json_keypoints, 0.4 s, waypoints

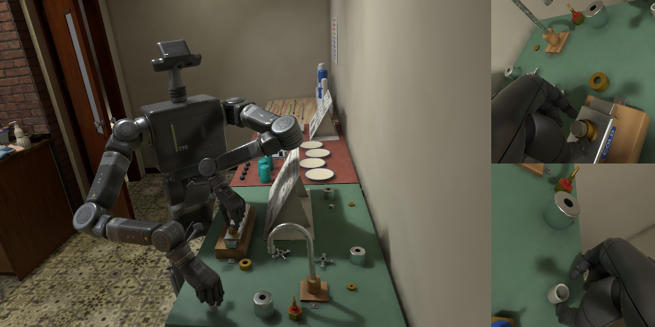R 529 -170 41, 0 0 -100, 88 47 0, 21, tips 15 22 124, 15 73 126, 6 44 74, -10 40 66, -22 39 59. L 306 17 103, 0 0 -100, -97 -23 0, 17, tips 15 -24 124, 15 -69 125, 6 -43 74, -10 -40 66, -22 -40 59. Base. Camera 1289 -378 747, -84 41 -36, 47 88 -11
{"right": {"points": [528.8, -170.5, 161.4, 510.6, -180.0, 41.4, 547.1, -160.4, 41.5], "thumb": [15.3, 21.7, 124.1], "index": [15.4, 72.7, 125.6], "middle": [6.3, 43.5, 74.4], "ring": [-10.1, 40.2, 65.8], "little": [-21.6, 39.2, 59.0]}, "left": {"points": [305.7, 16.9, 223.5, 287.7, 13.0, 103.5, 323.4, 21.5, 103.5], "thumb": [15.2, -24.5, 124.4], "index": [14.9, -69.1, 125.5], "middle": [6.1, -43.2, 73.9], "ring": [-10.1, -40.3, 66.3], "little": [-21.6, -39.6, 59.0]}, "base": [0.0, 0.0, 0.000]}

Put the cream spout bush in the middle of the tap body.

{"right": {"points": [527.9, -169.5, 143.7, 509.7, -179.2, 23.6, 546.2, -159.5, 23.7], "thumb": [15.4, 21.6, 124.1], "index": [15.3, 71.9, 124.8], "middle": [6.3, 43.6, 74.6], "ring": [-10.1, 40.3, 65.6], "little": [-21.4, 39.3, 58.8]}, "left": {"points": [305.6, 17.2, 223.5, 287.7, 13.0, 103.5, 323.2, 21.5, 103.5], "thumb": [15.4, -24.0, 124.4], "index": [14.7, -68.7, 125.4], "middle": [5.7, -43.6, 73.5], "ring": [-10.2, -40.2, 65.9], "little": [-21.1, -39.6, 58.6]}, "base": [-0.2, -0.1, 0.000]}
